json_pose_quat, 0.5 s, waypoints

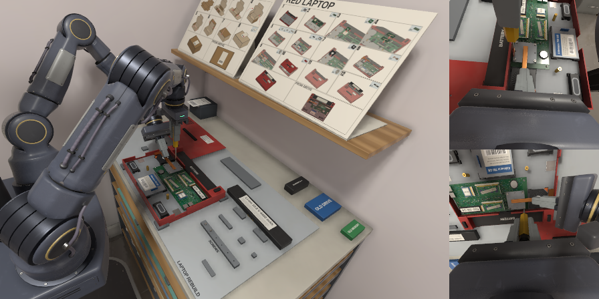R 471 72 149, 1 0 -100, -1 100 0, 16. L 449 113 49, 0 -71 -70, -100 -1 0, 0. Base. Camera 134 -632 620, 53 64 -55, 81 -58 10
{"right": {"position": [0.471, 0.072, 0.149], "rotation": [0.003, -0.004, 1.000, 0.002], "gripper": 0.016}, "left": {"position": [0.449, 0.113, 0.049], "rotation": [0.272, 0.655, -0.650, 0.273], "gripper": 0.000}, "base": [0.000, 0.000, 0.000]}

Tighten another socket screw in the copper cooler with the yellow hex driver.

{"right": {"position": [0.470, 0.071, 0.139], "gripper": 0.000}, "left": {"position": [0.449, 0.112, 0.047], "rotation": [0.271, 0.656, -0.650, 0.272]}}
